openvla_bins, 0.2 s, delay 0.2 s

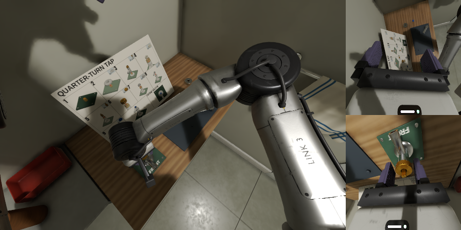R -111 145 459, 0 48 88, -75 58 -31, 45. L -132 -234 191, 50 -12 86, 49 86 -16, 94. Base. Head -4 62. Camera 574, 0 -48 -88

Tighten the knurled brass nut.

128 128 128 129 129 130 1 128 128 128 128 128 128 255 128 128 128 128 128
